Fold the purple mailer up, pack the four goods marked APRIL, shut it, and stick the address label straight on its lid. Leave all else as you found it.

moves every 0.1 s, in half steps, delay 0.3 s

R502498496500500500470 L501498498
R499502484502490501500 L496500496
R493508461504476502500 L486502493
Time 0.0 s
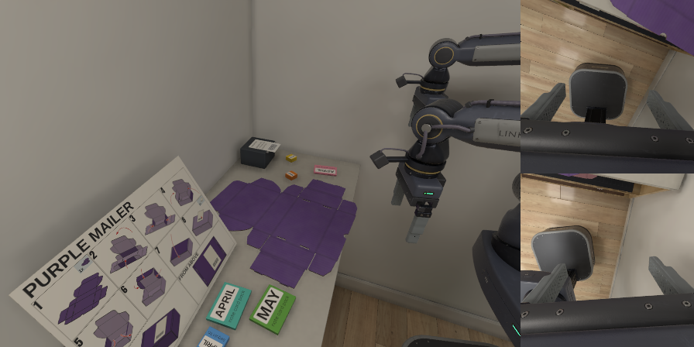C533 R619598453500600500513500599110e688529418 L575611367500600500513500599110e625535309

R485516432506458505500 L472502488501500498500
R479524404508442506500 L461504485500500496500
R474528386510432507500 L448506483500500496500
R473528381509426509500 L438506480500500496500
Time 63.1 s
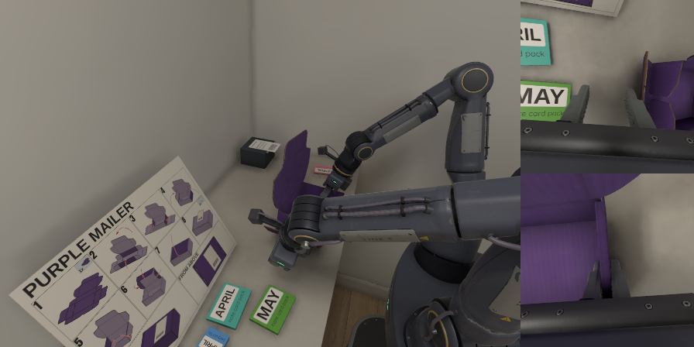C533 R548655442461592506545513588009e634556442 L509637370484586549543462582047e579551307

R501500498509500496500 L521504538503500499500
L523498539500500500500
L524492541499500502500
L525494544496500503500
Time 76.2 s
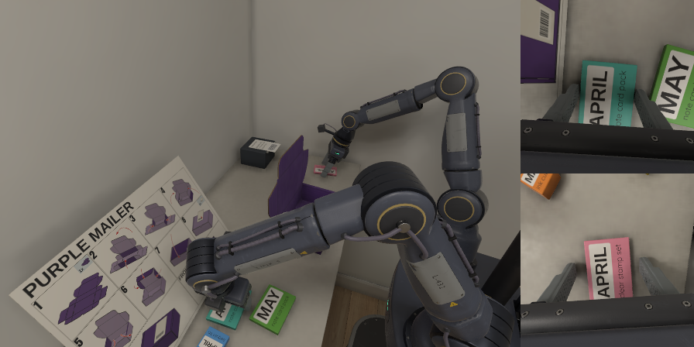C533 R561657494467594508523499597084e635561452 L480658350511594532594500467072e543566328

L503496499
L503476499
L502452501
L508446506502496501500
L517454515500488500500
L536462536500474500500
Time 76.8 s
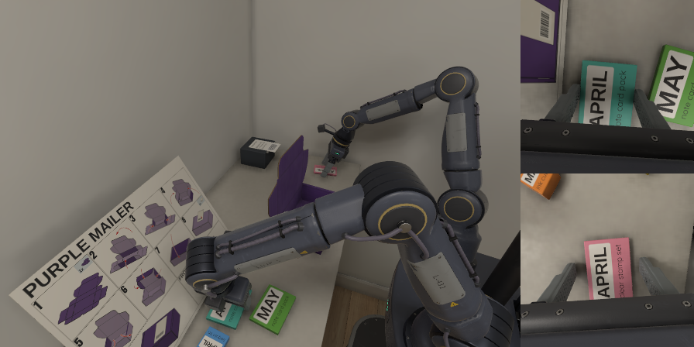C533 R560658494467594508523499597084e635561452 L480656350511594532594500467071e544565327

L554470557500462500500
L574470571500450500500e584458493
L586468577501444498500e592462486
L595468579501442498500e590468478
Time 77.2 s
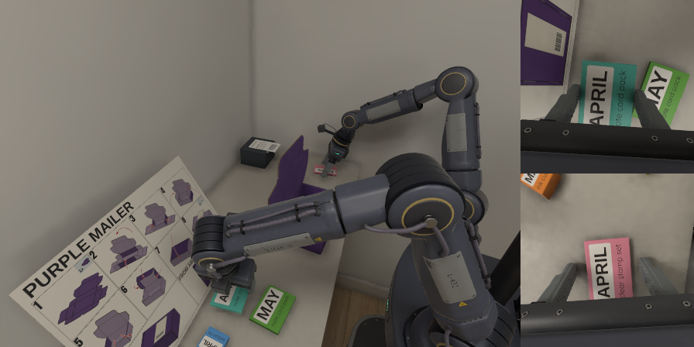C533 R560657494467594508523499597084e635561452 L484646354508594533597500477071e551560325

L593472578500442500500e580478480
L594474585500438500500e575482493
L586478586501438498500e571488520
L579484592501438498500e573494559
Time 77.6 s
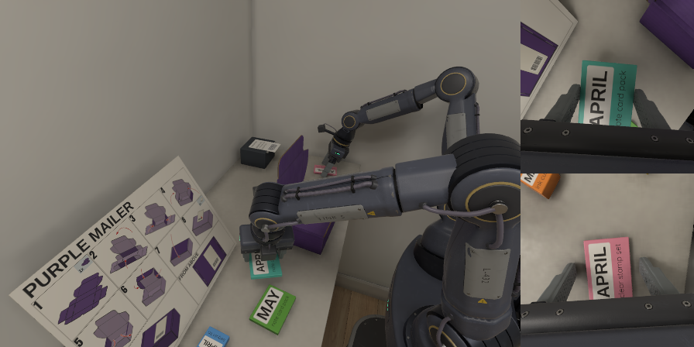C533 R561657494467594508523499597084e635561452 L501640371494594533599500517071e570552322

L569490598503436499500
L552500598502438501500
L530508587502446501500
L517510564501462498500
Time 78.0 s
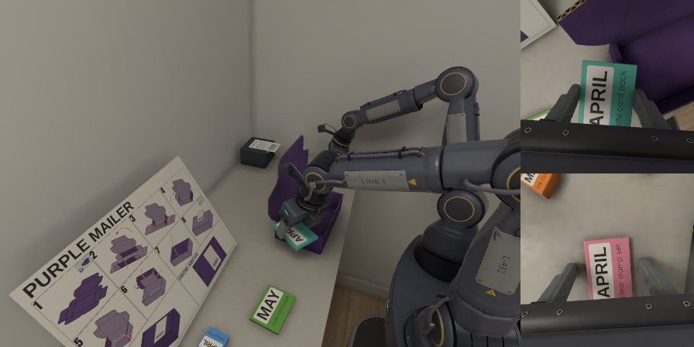C533 R561657494467594508523499597084e635561452 L520635389480594527580500560071e586549326

L508506542501476498500
L502502519503488499500
L503500504
hold
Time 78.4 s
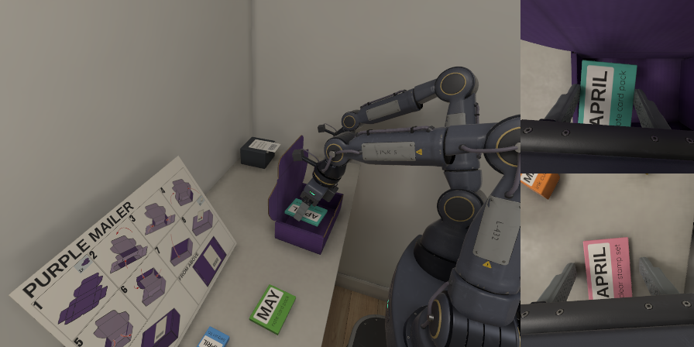C533 R561658494467594508523499597084e635561452 L528637408471594517551501586071e599554348

L502498496500500500500
L499502497
L499522497
L500544496499498502500
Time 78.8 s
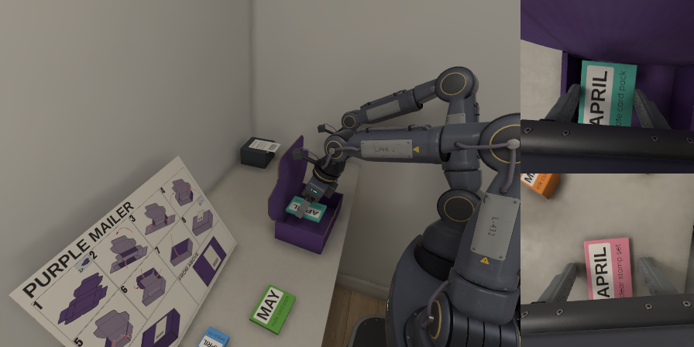C533 R561658494467594508523499597084e635561452 L528637411470594516546499589071e600555351

R501498498500498500500 L499558497
L501562498
L499554497e493512528
L502542496e495510522
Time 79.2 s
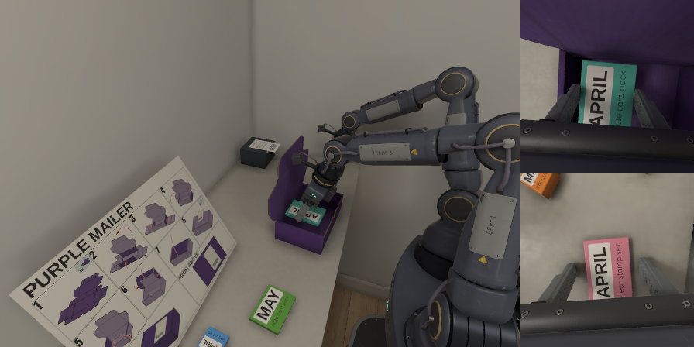C533 R561658494467594508523499597084e635561452 L528642411470594516546500589071e600556354

L502528496e495508515
L501518498
L501508498
hold
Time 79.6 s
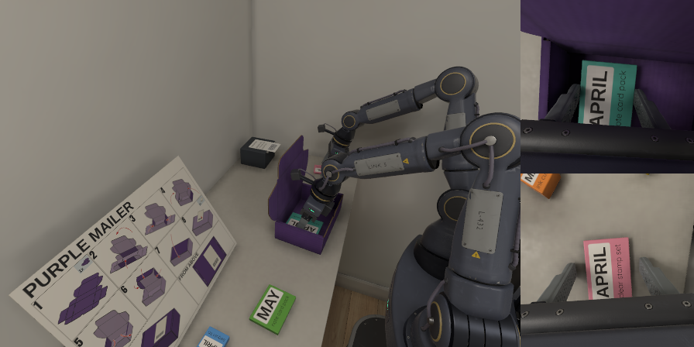C533 R561657494467594508522500598084e635561452 L528654411469594515545500589071e599559359

hold
hold
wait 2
L500496496
hold
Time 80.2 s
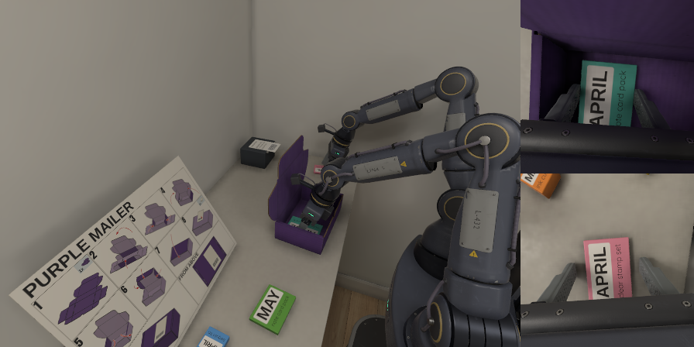C533 R561658494467594508522500598084e635561452 L528657411469594515546500589071e598559361

hold
hold
R501498498500500500496 L501500498500500500510
hold
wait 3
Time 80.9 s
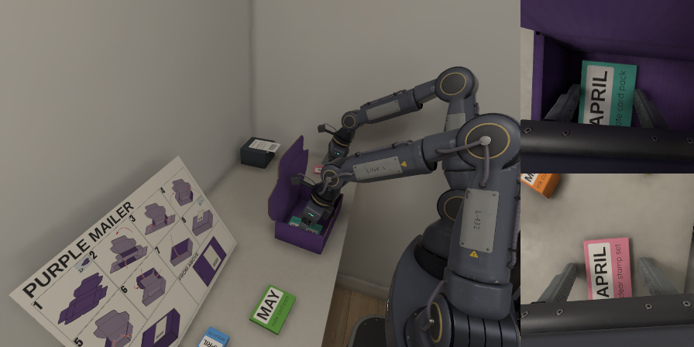C533 R561658494467594508522500598084e635561452 L528657411469594515546500589071e598559360

R501498498500500500496
hold
R501498498500500500496
hold
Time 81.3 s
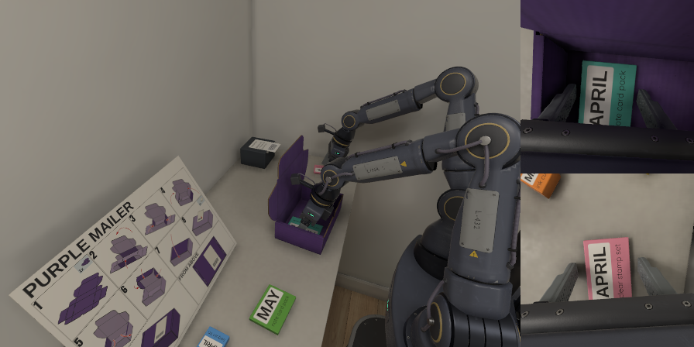C533 R561658494467594508522500598076e635561452 L528657411469594515546500589081e598559360

R499498497502500501496
hold
R502498496500500500496
hold
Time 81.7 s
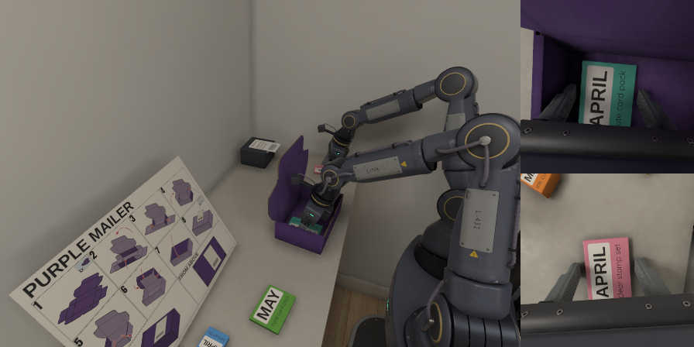C533 R561658494467594508522500598068e635561452 L528657411469594515546500589081e598559360

R501498498500500500496
hold
R501498498500500500496
hold
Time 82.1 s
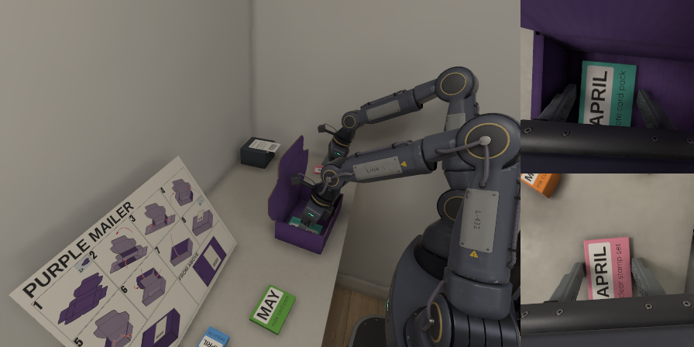C533 R561658494467594508522500598061e635561452 L528657411469594515546500589081e598559360

R501498498500500500496
R501484498 L501484498
R501462498 L501460498
R500448491 L501438498
R498448481500502500500 L501422498
R496456460 L497426492500498500500
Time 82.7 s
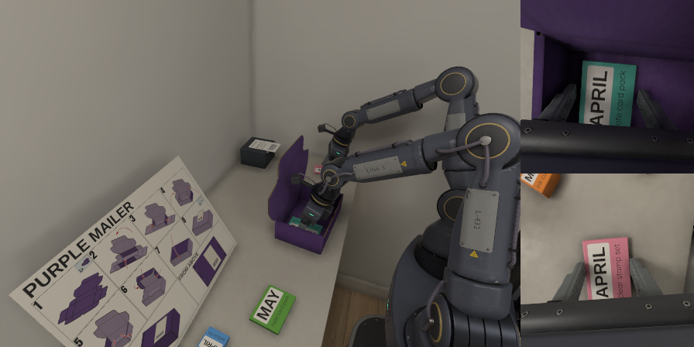C533 R561657494467594508522500598059e636561451 L528656411469594515546500589081e598559360

R492464431502504501500 L494442486500496500500
R488470404500506500500 L485464468500488500500
R484468385500508500500 L471480443500478500500
R478466375500510500500 L456488415500464500500e505496491
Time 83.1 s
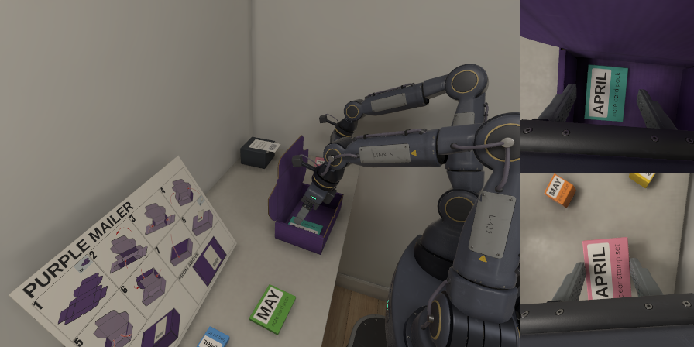C533 R560646490467594508523500597059e639558447 L528640410469594515545500589081e600556353

R470466373500512500500 L447490392500448500500e505500498
R460474379498514499500 L446492385500436500500e504506513
R452482382497514501500 L448498386500426500500
R449492392499516502500 L450506394500420500500
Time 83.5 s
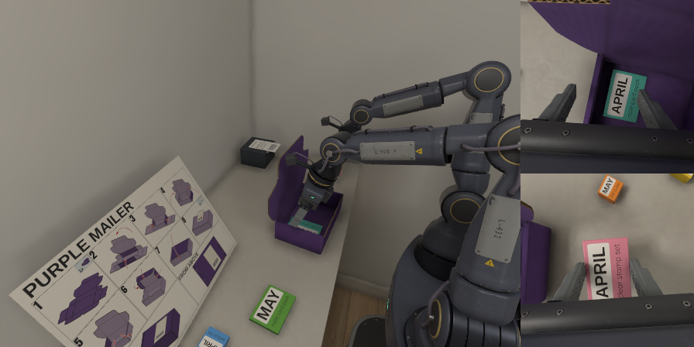C533 R556639467467594511529499596059e645555439 L521635398467594510529500596081e601554349

R453500407500516500500 L448512400499418502500
R459504426500512500500 L441518403499422502500
R472506448499508502500 L431524402500428500500
R485504468497506501500 L423524403500436500500
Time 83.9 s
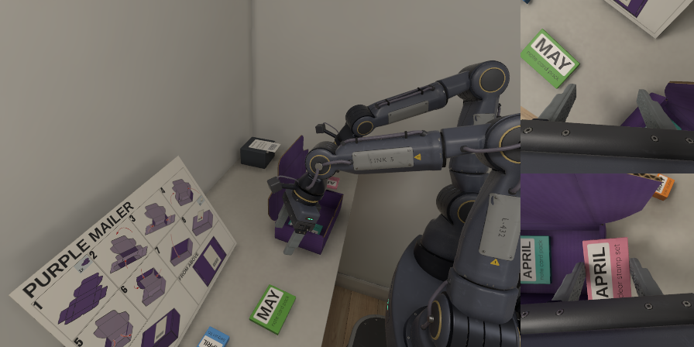C533 R546636441468594514539499592059e638554438 L510635374467594492475500597081e600557355

L417522402500444500500
R502500496500500500500 L422518411500456500500e394536514
L431516423499468502500
L444512438499476502500
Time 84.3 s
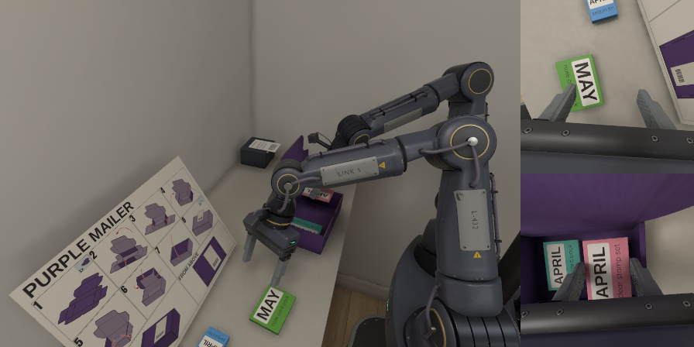C533 R540637429470594516545500589059e629554436 L494640353476594476428500569081e584563367

L462508456500484500500
L479504476500490500500
L494500490
L501498498
